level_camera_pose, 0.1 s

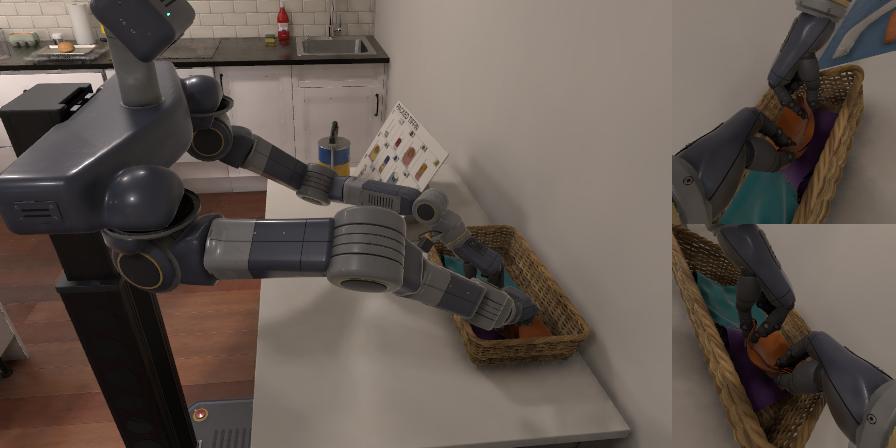R 350 704 681, 18 97 16, 72 -24 65, 0, tips 15 39 126, 25 53 126, 6 52 126, -10 43 56, -22 42 51. L 335 703 765, 20 97 -14, -81 24 54, 0, tips 16 -35 126, 26 -49 125, 9 -51 127, -10 -43 56, -22 -42 51. Base. Camera 1604, 0 55 83, 100 0 0
R587676420518597516572476565000t500500500i500500500m500500500r500500500l500500500 L584676441520597486419524554000t500500500i500500500m500500500r500500500l500500500 B500500500

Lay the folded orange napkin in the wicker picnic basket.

R586676420518597516572476565000t502525490i496487495m499488494l501499501 L583676442520597487419524554000t502472489i495511496m496514492
